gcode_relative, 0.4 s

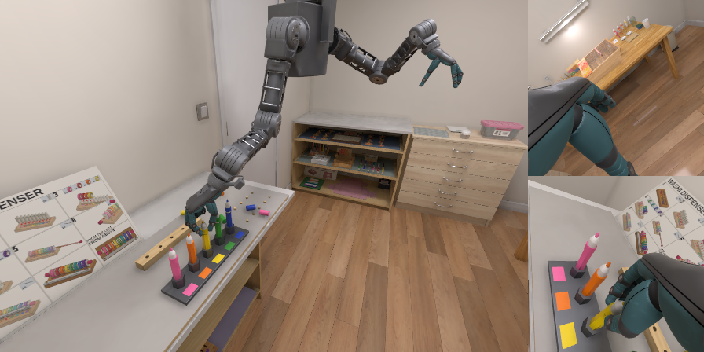R 89 -753 125, 2 -1 -100, -55 -84 -1, 13, tips 15 31 124, 24 59 126, 6 60 125, -10 43 56. L 543 168 477, 0 0 -100, -100 0 0, 96, tips 15 12 123, 21 -106 124, 4 -106 125, -13 -107 122. Base. Camera 571 -1109 570, -53 73 -43, 81 58 -1

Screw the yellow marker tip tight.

T1 G91 G1 X-0.4 Y1.3 Z0.4 A0.8 B-0.1 C-45.2 S0.0
